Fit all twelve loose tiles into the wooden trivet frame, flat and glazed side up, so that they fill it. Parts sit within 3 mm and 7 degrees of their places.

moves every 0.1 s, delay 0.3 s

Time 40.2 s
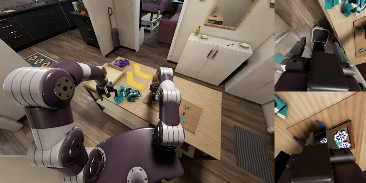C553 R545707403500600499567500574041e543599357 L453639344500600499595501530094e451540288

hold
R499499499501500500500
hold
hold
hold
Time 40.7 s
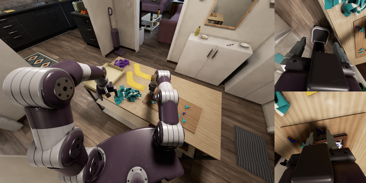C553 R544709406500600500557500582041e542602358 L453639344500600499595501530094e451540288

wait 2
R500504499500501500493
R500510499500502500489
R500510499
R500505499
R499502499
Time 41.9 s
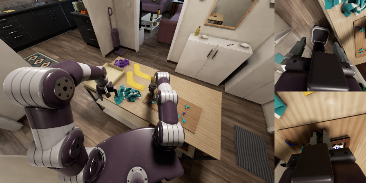C553 R544714406500600500558500581021e542606358 L453639344500600499595501530094e451540288

R501487499501501500500
R505478498500504500500
R521477495500511500500
R539482493500519500500
R550490492499523500500
R554496492499524500500
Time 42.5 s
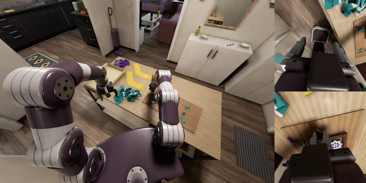C553 R549707406500600501564499576021e545599357 L453639344500600499595501530094e451540288

R554499491500523499500
R551499491500522499500
R544500492500520499500
R535502494500516499500
R524503496500511499500
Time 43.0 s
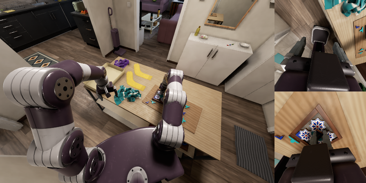C553 R577704401499600500591501542021e562599354 L453639344500600499595501530094e450540288

R514504497500507499500
R506502498
hold
hold
hold
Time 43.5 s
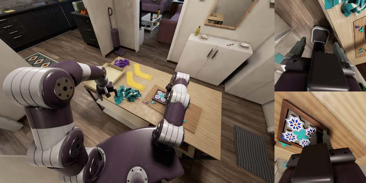C553 R589706400500600500597500524021e569603352 L453639344500600499595501530094e450540288

hold
R499499499
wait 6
R500500499
R500501499
R499502499
R499502499
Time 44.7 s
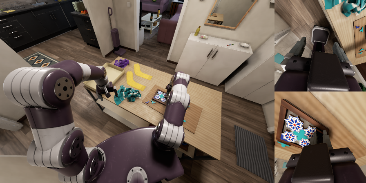C553 R589707400500600500597500524021e569603352 L453639344500600499595501530094e450540288

R499503499
R500503499
R500502499
R500501498
R499500498
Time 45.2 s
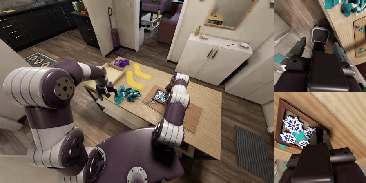C553 R589709400500600500597500524021e569605352 L453639344500600499595501530094e450540288

hold
hold
hold
R500499499500499500515
R500499499500499500509
hold
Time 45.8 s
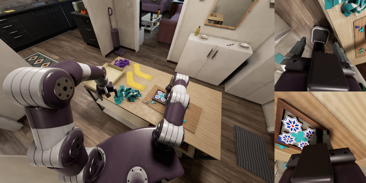C553 R589710400500600500597500524021e569605352 L453639344500600499595501530094e450540288

R499498499
R500495496500502500500
R502489490501504500500
R506488478501506500519
R512491462500510500500
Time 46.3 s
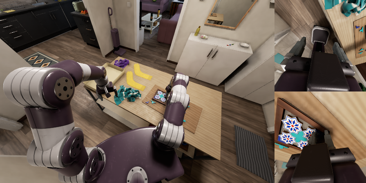C553 R589709399500600500597500524030e569605352 L453639344500600499595501530094e450540288

R516495451499514500500
R517498447499515500500
R518499446500514500500
R518499446500514500500e523483480 Le500501501
R517499446499515500500
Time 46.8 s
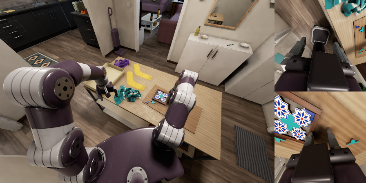C553 R595706382500600500600500506049e574593347 L453639344500600499595501530094e450540288

R517499446499515500500
R518499446499514500500
R518499446499514500500
R517500449499514500500
R515502453499513500500
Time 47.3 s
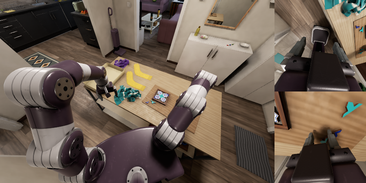C553 R604706353500600501598500479049e585585335 L453639344500600499595501530094e450541288

R512506462499511500500
R508508476500507500500
R504507488500504499500
R501503495
hold
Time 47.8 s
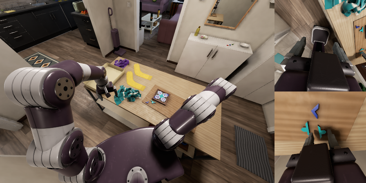C553 R613708329499600501590501457049e598584319 L452639344500600499595501530094e450541288

hold
hold
hold
hold
R499505500500499500494
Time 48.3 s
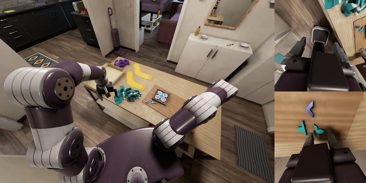C553 R613709328500600500589500455049e598585318 L452639344500600499595501530094e450541288

R499511500500499500490
R500510500
R500506500500500500500
hold
R499500499500500500487
hold
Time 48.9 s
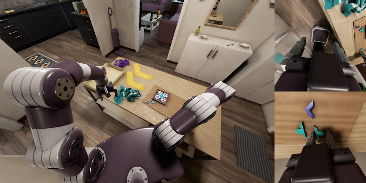C553 R613713328500600500590500456039e599588319 L452639344500600499595501530094e450541288

hold
hold
R500497499
R499488500
R496478504
R484477519500501500500
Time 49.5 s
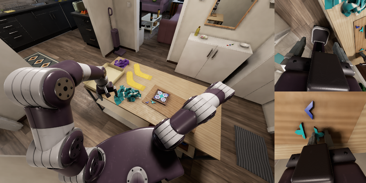C553 R613714328500600500590500456030e599589319 L452639344500600499595501530094e450541288

R472482535
R466490546500501500500
R464497549500502501500
R464499549501502501500
R463499549
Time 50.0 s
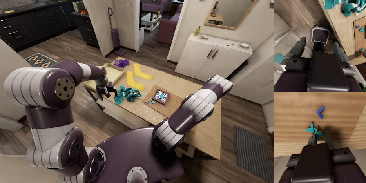C553 R605705339501600500589499455030e588581329 L452639344499600499595501530094e450541288

R462499549501502500500
R463499550
R463499549501501501500
R463499550501502501500
R463500549501502501500
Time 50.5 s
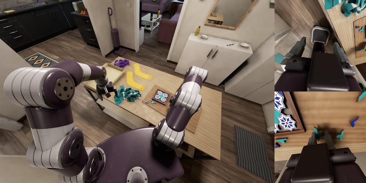C553 R585705366501600499587499452030e570584344 L453639344499600499595501530094e450541288

R465500546
R470500540501501501500
R475501533
R483503522501501500500
R490504513
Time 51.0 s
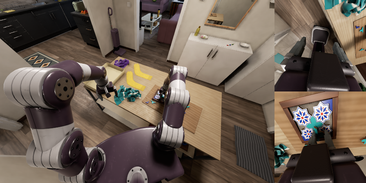C553 R568705390500600499586499450030e558590352 L453639344499600499595501530094e450541288

R495503506
hold
hold
hold
hold
